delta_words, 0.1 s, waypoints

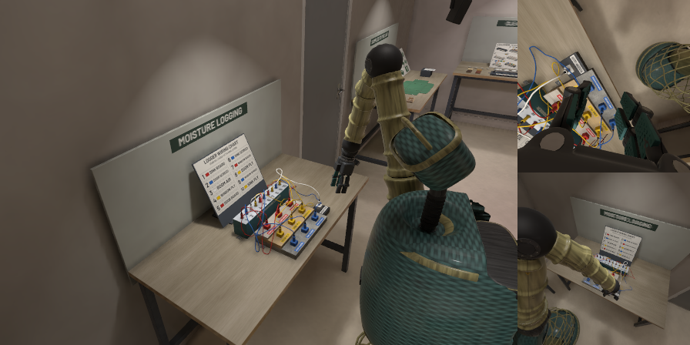R 348 915 1352, -18 98 -3, 18 0 -98, 52. Base. Camera 1166, -2 52 86, 100 5 0

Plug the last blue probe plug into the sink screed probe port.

done
